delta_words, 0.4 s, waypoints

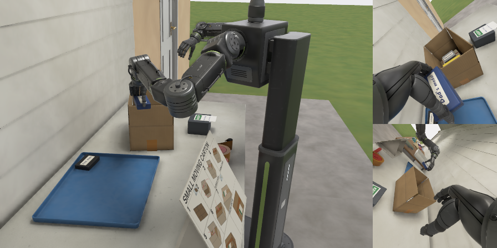R 4 392 1858, -32 93 -20, -46 -33 -82, 70, tips 13 -2 104, 17 80 105, 4 81 105, -10 82 102, -23 82 89. L -179 461 1310, 0 100 1, 26 1 -96, 81, tips 14 19 100, 18 -90 103, 3 -90 106, -10 -89 103, -24 -86 87. Base. Camera 746, 1 40 92, 100 -1 0

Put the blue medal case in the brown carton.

R down 1 away 1 tipaway 0t500500500m500500500r499501500l500501500 L right 2 down 5 away 86 cw 2t496476506i499520503m501518501r501510502l500500501 B500500500
